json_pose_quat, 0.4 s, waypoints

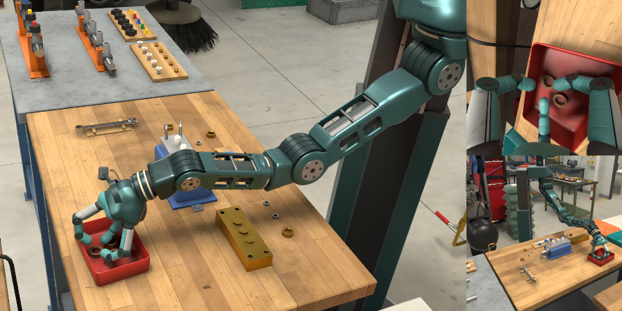R 466 -616 25, 27 -42 -87, -28 83 -49, 32, tips 0 -24 136, 21 12 136, -21 12 137. Base. Camera 1231 -281 807, -83 -9 -55, -17 98 9
{"arm": {"position": [0.466, -0.616, 0.025], "rotation": [0.099, -0.171, 0.951, -0.239], "gripper": 0.032, "thumb": [0.000, -0.024, 0.136], "index": [0.021, 0.012, 0.136], "middle": [-0.021, 0.012, 0.137]}, "base": [0.000, 0.000, 0.000]}

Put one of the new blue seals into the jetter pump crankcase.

{"arm": {"position": [0.465, -0.616, 0.125], "middle": [-0.020, 0.012, 0.137]}}
